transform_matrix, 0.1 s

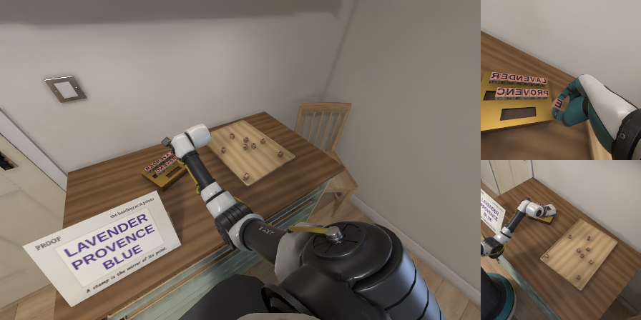R 672 -254 943, 20 12 -97, 95 -25 17, 9, tips 17 30 124, 15 63 125, 6 45 63, -10 43 56, -22 42 51. Base. Head -40 42. Camera 70 -56 1470, 55 -47 -69, -64 -77 2
matrix: 0.224 0.953 0.204 0.672 0.960 -0.252 0.125 -0.254 0.170 0.168 -0.971 0.943; gripper: 0.009; thumb: 0.017 0.030 0.124; index: 0.015 0.063 0.125; middle: 0.006 0.045 0.063; ring: -0.010 0.043 0.056; little: -0.022 0.042 0.051
base: 0.000 0.000 0.000
head: -0.698 0.740

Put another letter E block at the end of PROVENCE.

matrix: 0.194 0.958 0.209 0.677 0.965 -0.225 0.133 -0.245 0.174 0.176 -0.969 0.943; gripper: 0.000; thumb: 0.018 0.046 0.119; index: 0.018 0.049 0.120
head: -0.695 0.739
